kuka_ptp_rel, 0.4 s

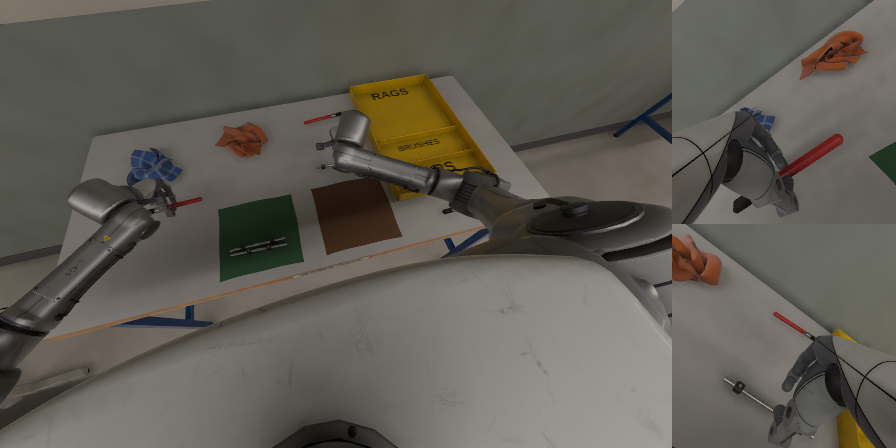R joints 30 37 -47 107 14 -80 65, 640 -197 859, 0 0 -100, 99 -12 0, 9, tips 17 33 123, 18 69 124, 7 47 80, -11 43 72. L joints 18 56 -38 113 26 -63 53, 602 347 862, 0 0 -100, -100 -1 0, 2, tips 18 -39 122, 19 -64 123, 7 -48 68, -11 -46 61. Torso joints 785. Base. Camera 114 -19 1462, 41 -14 -90, -31 -95 0

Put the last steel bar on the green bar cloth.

R: PTP_REL {A1 -0.77, A2 -0.17, A3 -0.19, A4 -2.91, A5 -0.63, A6 3.24, A7 -0.50}
R: GRIP(8.9)
L: PTP_REL {A1 -1.03, A2 1.61, A3 -0.14, A4 0.79, A5 0.11, A6 1.19, A7 0.64}
L: GRIP(0.0)
